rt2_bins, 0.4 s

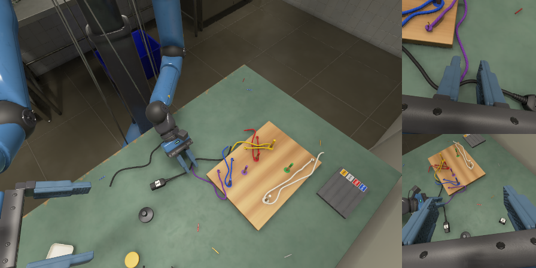R 691 -103 416, 8 81 -58, 100 -10 0, 94. L 525 110 45, 72 20 -66, 27 -96 0, 26. Base. Camera 811 56 762, -48 17 -86, 38 92 -3

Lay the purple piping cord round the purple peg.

0 128 128 128 128 128 128 0 140 132 110 128 129 118 185 128 128 128
